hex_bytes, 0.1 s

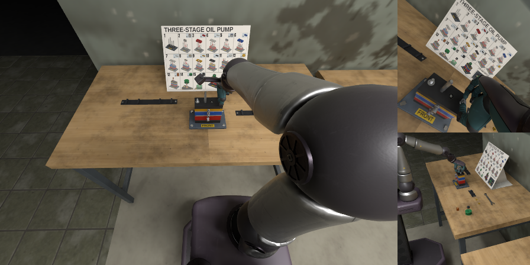R 87 468 492, 0 100 0, -2 0 100, 4, tips 17 33 107, 18 59 108, 6 43 67, -10 42 59, -22 40 54. Camera 593, 0 82 57, 100 0 0

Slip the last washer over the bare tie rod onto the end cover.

80080081B800800800FC7800800800800800800800800800800800800800800800
